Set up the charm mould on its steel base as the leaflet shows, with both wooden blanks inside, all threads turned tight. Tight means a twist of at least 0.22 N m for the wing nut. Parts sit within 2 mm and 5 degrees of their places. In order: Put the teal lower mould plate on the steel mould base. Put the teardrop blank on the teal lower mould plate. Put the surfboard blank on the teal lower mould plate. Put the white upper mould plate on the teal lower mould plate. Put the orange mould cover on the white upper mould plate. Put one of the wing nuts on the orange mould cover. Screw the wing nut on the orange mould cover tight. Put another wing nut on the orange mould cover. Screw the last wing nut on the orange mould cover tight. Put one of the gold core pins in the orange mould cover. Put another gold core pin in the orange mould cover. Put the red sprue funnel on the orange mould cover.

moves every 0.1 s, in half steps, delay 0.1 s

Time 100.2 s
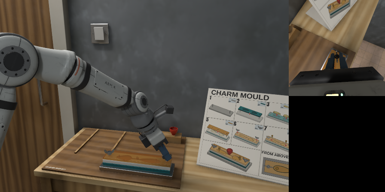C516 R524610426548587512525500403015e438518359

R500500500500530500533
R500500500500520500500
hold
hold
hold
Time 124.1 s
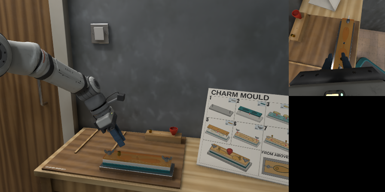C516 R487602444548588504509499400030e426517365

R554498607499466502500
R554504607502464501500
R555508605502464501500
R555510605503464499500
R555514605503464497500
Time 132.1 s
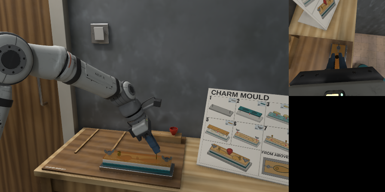C516 R515605428550587500500500400012e434517361

R500512500
R500510500
R498510499
R498512499
R500512500
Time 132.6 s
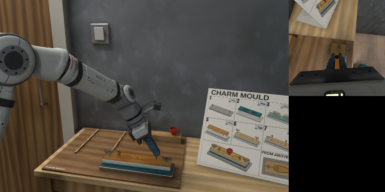C516 R515608428550587500500500400012e435518362

R500512500
R500510500
R500512500
R500510500
hold
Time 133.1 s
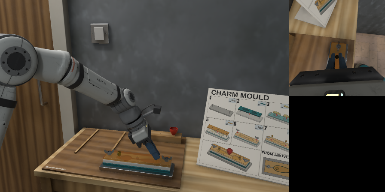C516 R515611428550587500500500400012e436518363

R500500500
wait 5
R500500500500500500512
hold
hold
hold
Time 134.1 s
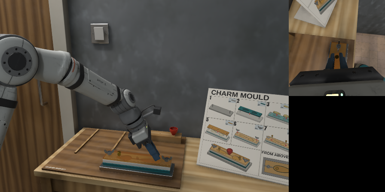C516 R515611428550587500500500400023e436518363

R500498500
R500486500
R501472503500500500529
R509464522500494500500
R517464548500486500500
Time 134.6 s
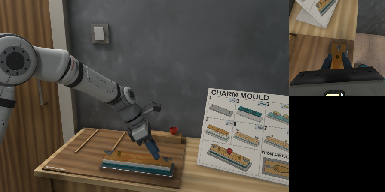C516 R516607429550587500501500400041e435518362

R529472577502476501500
R535478596502472501500
R541484605502468501500
R541488609501466498500
R539492608503466497500
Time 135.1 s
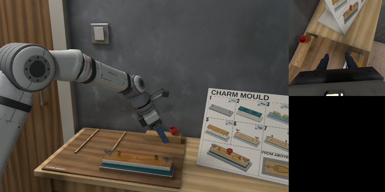C516 R524602452548587512525500403052e443525373

R539494608504466495500
R541498609504464493500
R540500606505464491500
R537504597505468491500
R531504582503472492500
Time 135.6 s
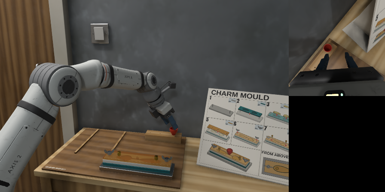C516 R534601479546584529552501414052e452539388

R522506558502480494500
R514508539504486495500
R506506519
hold
hold
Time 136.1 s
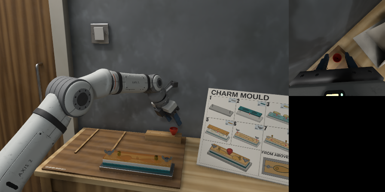C516 R537603488546582535561500421052e456546393

R501498498500500500500
hold
hold
R500500500
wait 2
R498512499
R498522499
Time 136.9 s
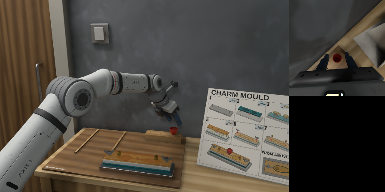C516 R537603488546582535561500421052e456546393

R498532499
R498530499
R498528499
R500520500
hold
